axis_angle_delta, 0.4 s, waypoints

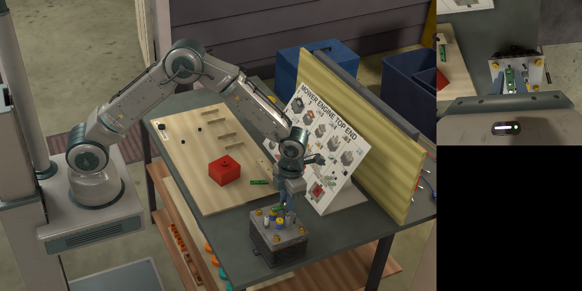R 559 -256 863, 0 0 -100, 2 -100 0, 22. Base. Camera -26 -1170 1926, 29 73 -62, 93 -38 0

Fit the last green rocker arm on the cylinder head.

position: 0.1 1.3 1.4; rotation: 0.08 0.12 -0.99 0.5
base: 0.0 0.0 0.0
